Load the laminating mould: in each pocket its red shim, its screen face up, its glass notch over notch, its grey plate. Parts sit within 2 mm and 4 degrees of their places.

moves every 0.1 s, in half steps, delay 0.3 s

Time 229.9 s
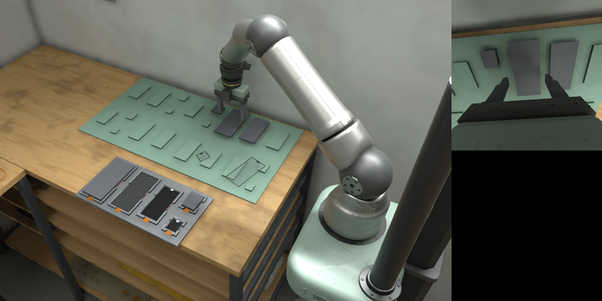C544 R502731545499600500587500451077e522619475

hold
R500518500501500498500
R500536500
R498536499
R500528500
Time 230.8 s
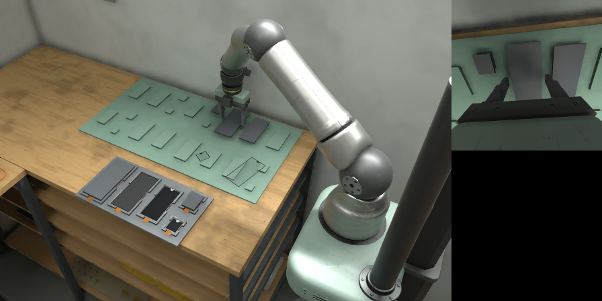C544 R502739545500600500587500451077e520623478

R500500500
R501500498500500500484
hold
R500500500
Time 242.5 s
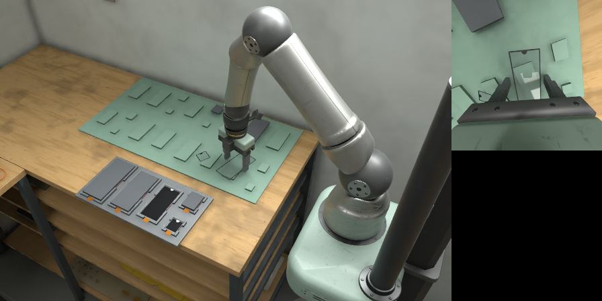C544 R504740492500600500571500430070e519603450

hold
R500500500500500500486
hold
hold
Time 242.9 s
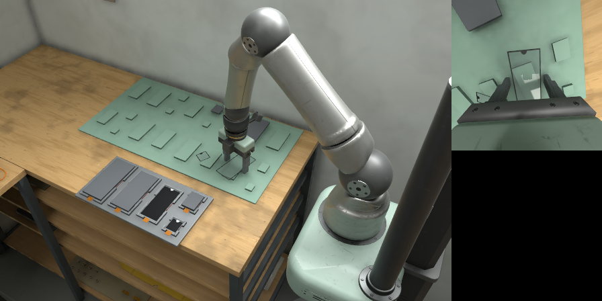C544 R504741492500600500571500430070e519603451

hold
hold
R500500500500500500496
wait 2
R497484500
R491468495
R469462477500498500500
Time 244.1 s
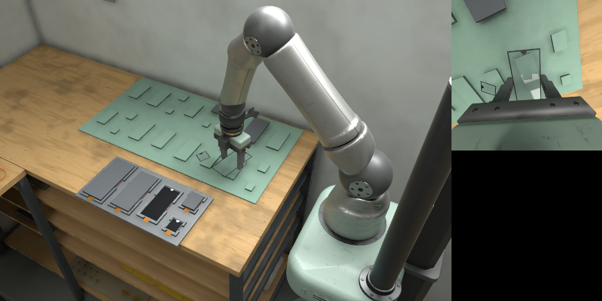C544 R499734489500600500572500430059e520600446

R403500433500486500500
R405500432500486500500
R405500432500486500500
R406502435500486500500
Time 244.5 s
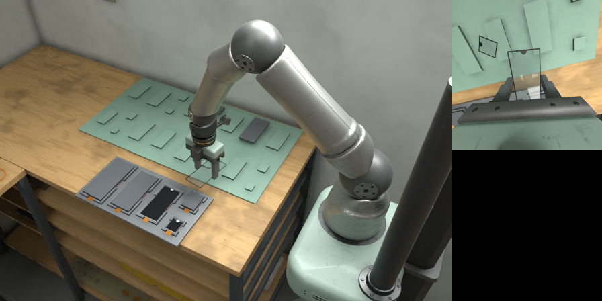C544 R479732475500600500578500438059e513601433

R409502438499486502500
R430510450499490502500
R453516466
R474516481500498500500
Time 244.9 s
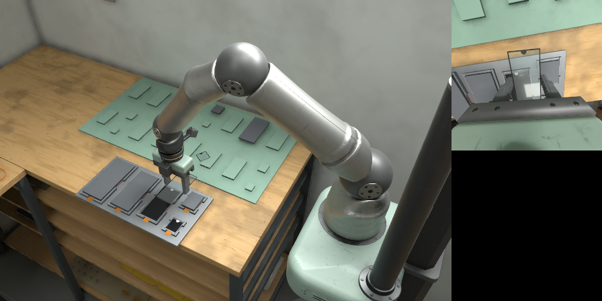C544 R455732458501600500585499448059e504608421

R489510491
R497506497
hold
hold
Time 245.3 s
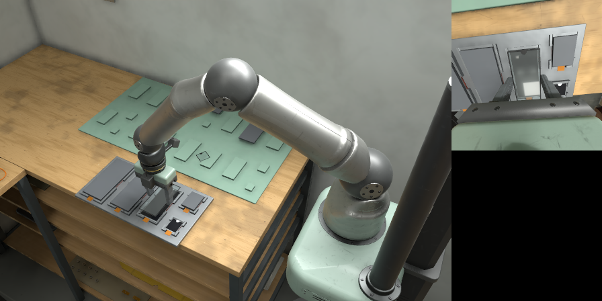C544 R449735453501600500587499450059e501612418

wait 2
R500512500
R500524500
R500522500500498503500
R500514500
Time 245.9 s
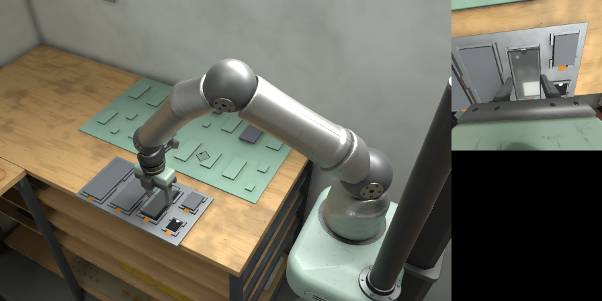C544 R448736453501600500587499450059e501613418

R500506500500500500500
R500504500501500498510
R500504500500500500507
hold
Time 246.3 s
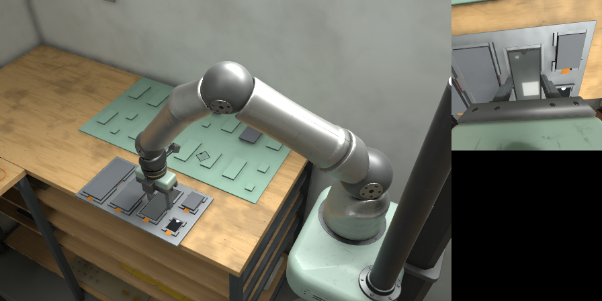C544 R448740453499600500587501451059e499614419

hold
hold
hold
R500484503
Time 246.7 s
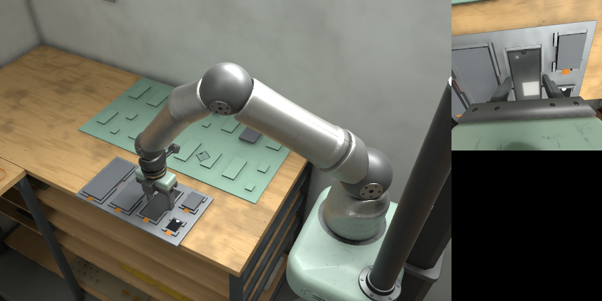C544 R448741453500600500587500450066e499615419

R506470508
R525464529
R548466555
R565478575
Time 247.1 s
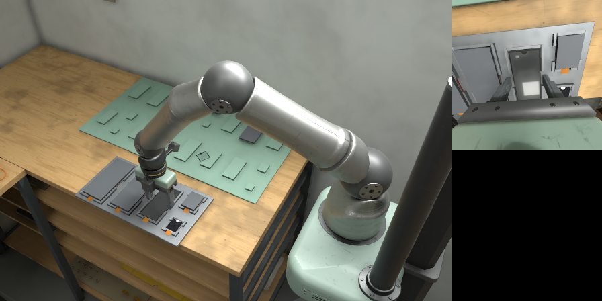C544 R448738454500600500587500450066e499614419

R575492582
R576498586
R578498588500500500503
R578498588
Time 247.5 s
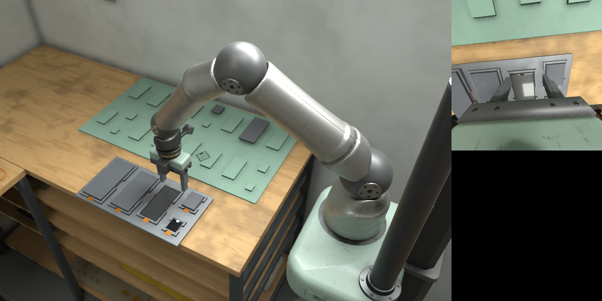C544 R460732467500600500587500450066e505607425

R578498588
R578498588
R576498586
R576500586
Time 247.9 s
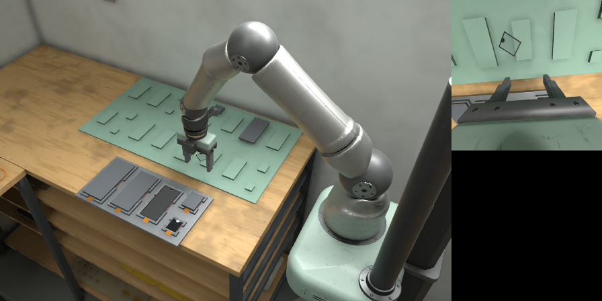C544 R480732489500600500587500451069e513604441

R576500586500498500500
R576498586
R576498586
R576498586
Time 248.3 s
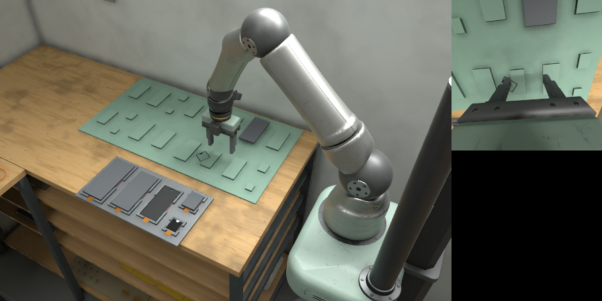C544 R497732508500600500587500451069e520604455

R573498581
R559500567
R541500547
R525500529
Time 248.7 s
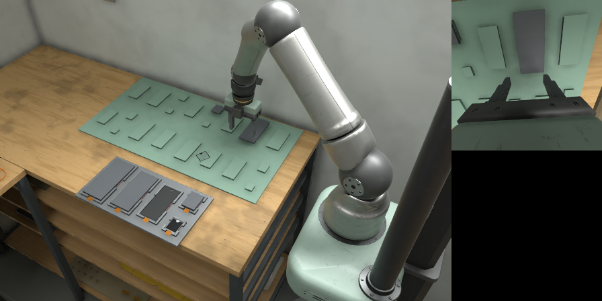C544 R512731525500600500587500451069e526605464

R513500516
R503500505
R502500501
hold
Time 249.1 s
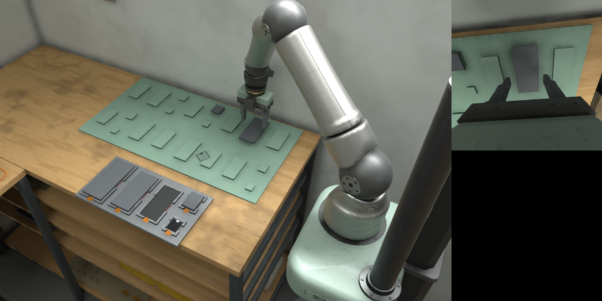C544 R521731535500600500587500451069e531608472

hold
hold
R500518500
R501536498501500498500
R500536500
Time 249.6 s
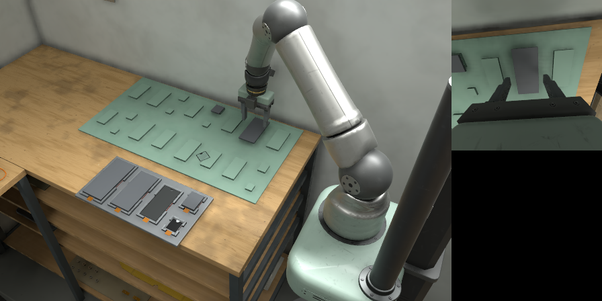C544 R521731535500600500587500451069e531608472

R498528499
R500520500
R500514500
hold
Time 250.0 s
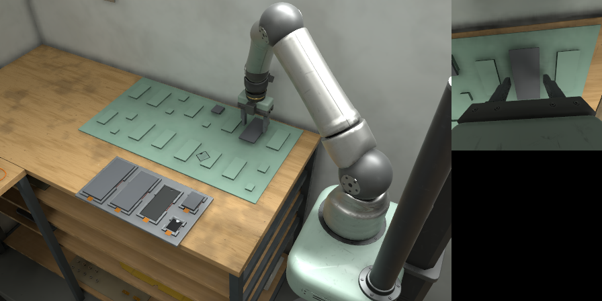C544 R521737535500600500587500451069e529611474

hold
R500500500500500500484
hold
hold
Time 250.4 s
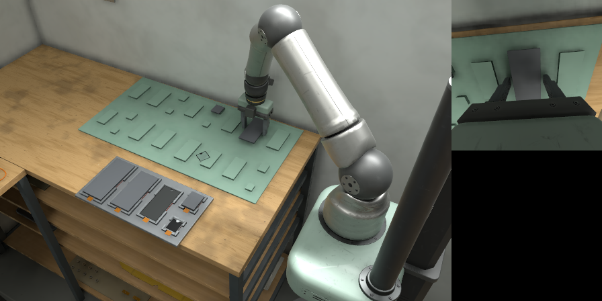C544 R521740535500600500587500451069e529613476

hold
hold
R500500500500500500490
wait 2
R498484499
R494470492
R473464467
R451468444
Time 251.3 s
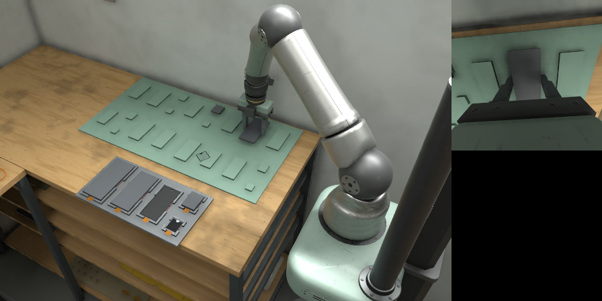C544 R521740535500600500587500451059e529613476

R433480427
R425494418
R422500412
R422500412
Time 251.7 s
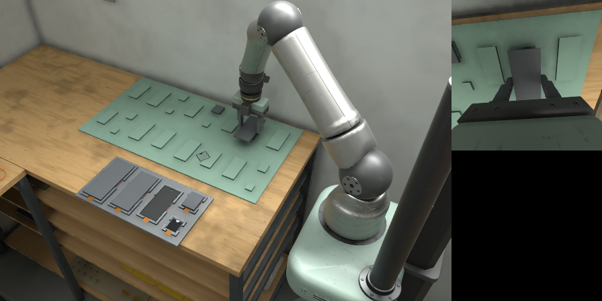C544 R513732526500600501587500451059e526606465

R422500412
R422500412
R422500412
R422500412
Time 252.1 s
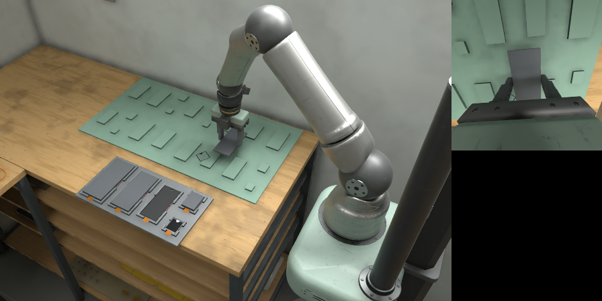C544 R498732509500600501587500451059e520604455

R424500414
R424500414
R422500412
R424500414
